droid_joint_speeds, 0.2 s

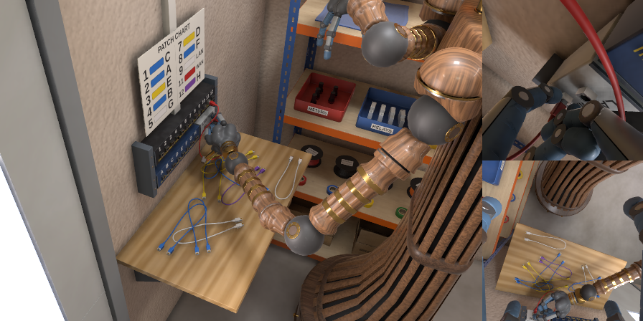R joints -73 103 59 137 -131 -112 -138, 355 -165 592, -19 15 -97, 43 90 5, 195, tips 0 -110 179, 109 0 179, 0 109 179, -109 0 179. L joints 46 41 -96 88 -33 5 -21, 785 -78 215, 61 -79 -8, 79 60 7, 0, tips 0 -21 146, 18 3 180, 0 24 105, -17 5 180. Torso joints 492. Base. Camera 266 1226 1254, 22 -72 -66, -94 -34 5

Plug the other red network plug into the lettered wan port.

[0.00, 0.00, 0.00, 0.00, 0.00, 0.00, 0.00, 0.00, 0.000, 0.000, 0.000, 0.000, 0.000, 0.000, 0.000, 0.000, 0.000, 0.000, 0.000, 0.000, 0.01, -0.05, 0.07, -0.10, 0.02, 0.32, -0.01, 1.00, 0.000, 0.000, 0.000, 0.000, 0.000, 0.000, 0.000, 0.000, 0.000, 0.012, 0.002, -0.007, -0.001, 0.000, 0.000, 0.00]
